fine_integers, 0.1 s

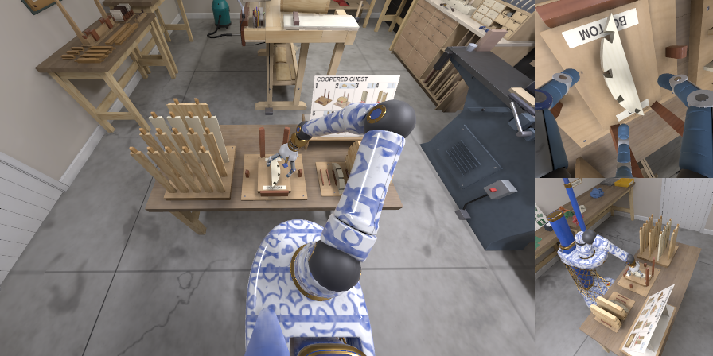R 542 92 84, 4 36 -93, 73 63 27, 108, tips 0 -71 146, 50 29 147, -50 29 147. Base. Head 0 58. Camera 9 151 809, 53 0 -85, 0 -100 0
54156,9176,8402,-12000,-27305,-5264,10815,0,-7081,14578,4992,2884,14701,-5011,2874,14671,0,0,0,12,10126

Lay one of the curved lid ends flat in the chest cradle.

54135,10215,8625,-16610,-25153,-2941,10394,0,-6281,14678,5020,2900,14699,-5042,2892,14670,3,-4,-4,17,10126
